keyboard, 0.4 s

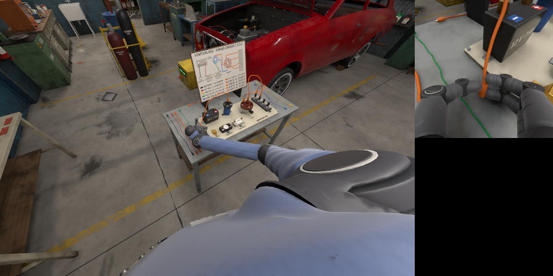R -65 881 791, 19 68 71, 97 0 -25, 4, tips 0 -15 158, 15 11 160, -15 13 160. Base. Camera 1723, 0 79 61, 100 0 0

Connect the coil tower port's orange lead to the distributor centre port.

> d21 r41 s2 i1 q4 l1 x4
